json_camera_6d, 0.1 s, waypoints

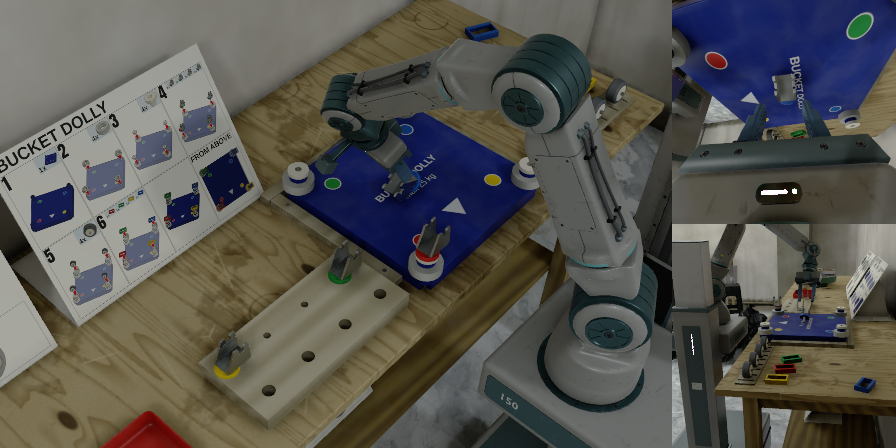R 99 -99 1584, 36 38 85, -64 -56 52, 48. Base. Camera 1200, 1 -69 -72
{"arm": {"position": [0.099, -0.099, 1.584], "rotation": [-0.676, 0.736, -0.037, -0.641, -0.562, 0.523], "gripper": 0.048}, "base": [0.000, 0.000, 0.000]}

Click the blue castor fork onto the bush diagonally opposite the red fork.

{"arm": {"position": [0.096, -0.094, 1.587], "rotation": [-0.623, 0.782, 0.018, -0.669, -0.545, 0.505], "gripper": 0.048}, "base": [0.000, 0.000, 0.000]}
